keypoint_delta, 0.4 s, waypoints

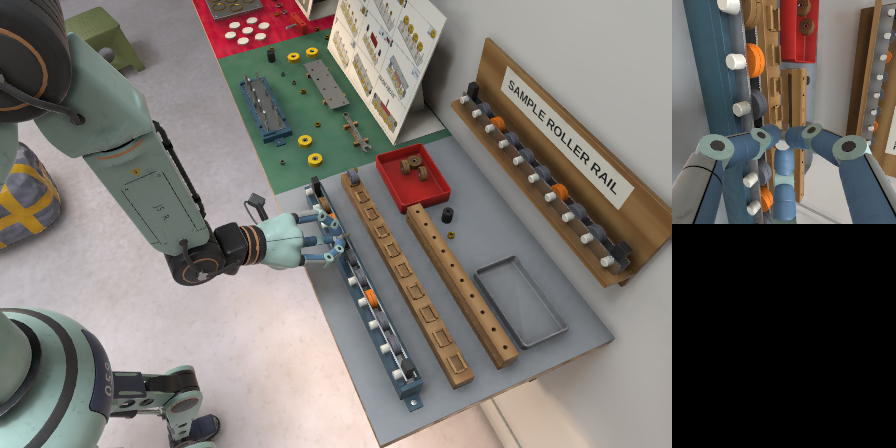R -38 665 448, 75 51 41, 64 -70 -30, 8, tips 0 -12 147, 8 5 145, -12 7 147. Base. Camera 778, -4 81 58, 100 5 0

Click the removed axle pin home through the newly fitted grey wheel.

R459539481533448502517461496t500509495i491495495m513490492 B500500500
